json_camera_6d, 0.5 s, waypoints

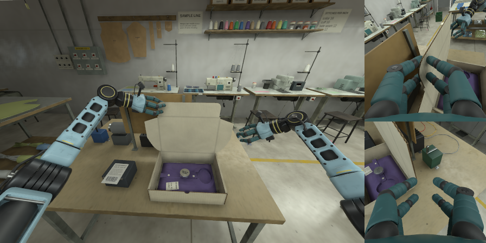R 309 69 627, -62 31 72, 61 -38 69, 27, tips 19 -22 131, 19 22 131, -19 22 131, -19 -22 131. L -101 -68 582, 84 13 52, 35 59 -72, 2, tips 19 9 131, 19 -9 132, -19 -9 132, -19 9 132. Base. Camera 581, 0 -88 -48
{"right": {"position": [0.309, 0.069, 0.627], "rotation": [-0.490, -0.871, -0.046, 0.612, -0.381, 0.693], "gripper": 0.027, "thumb": [0.019, -0.022, 0.131], "index": [0.019, 0.022, 0.131], "middle": [-0.019, 0.022, 0.131], "ring": [-0.019, -0.022, 0.131]}, "left": {"position": [-0.101, -0.068, 0.582], "rotation": [0.406, -0.793, -0.455, 0.353, 0.595, -0.722], "gripper": 0.002, "thumb": [0.019, 0.009, 0.131], "index": [0.019, -0.009, 0.132], "middle": [-0.019, -0.009, 0.132], "ring": [-0.019, 0.009, 0.132]}, "base": [0.000, 0.000, 0.000]}

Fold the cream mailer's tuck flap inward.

{"right": {"position": [0.310, 0.069, 0.627], "rotation": [-0.490, -0.871, -0.046, 0.612, -0.381, 0.693], "gripper": 0.028, "thumb": [0.019, -0.021, 0.131], "index": [0.019, 0.022, 0.131], "middle": [-0.019, 0.022, 0.131], "ring": [-0.019, -0.022, 0.131]}, "left": {"position": [-0.101, -0.065, 0.579], "rotation": [0.406, -0.753, -0.517, 0.326, 0.648, -0.688], "gripper": 0.000, "thumb": [0.019, -0.013, 0.118], "index": [0.019, 0.026, 0.106], "middle": [-0.019, 0.026, 0.106], "ring": [-0.019, -0.024, 0.108]}, "base": [0.000, 0.000, 0.000]}
